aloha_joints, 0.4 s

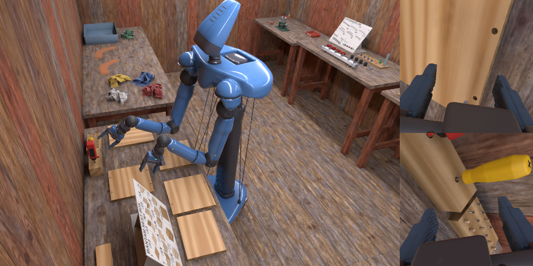R joints -5 16 109 -19 -75 -57, 665 -237 138, 76 -25 -60, 48 -41 78, 80. L joints -23 6 122 -5 -100 -81, 504 61 72, 46 -10 -88, -86 18 -48, 75. Torso joints 556. Base. Camera 887 1315 1300, -41 -69 -60, -87 50 2
[-0.394, 0.102, 2.129, -0.090, -1.743, -1.419, 0.80, -0.084, 0.279, 1.901, -0.332, -1.309, -0.994, 0.85, 0.556, 0.000, 0.000, 0.000]

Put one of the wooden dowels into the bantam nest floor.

[-0.394, 0.117, 2.143, -0.091, -1.774, -1.421, 0.80, 0.016, 0.449, 1.720, -0.267, -1.524, -0.654, 0.43, 0.556, 0.000, 0.000, 0.000]
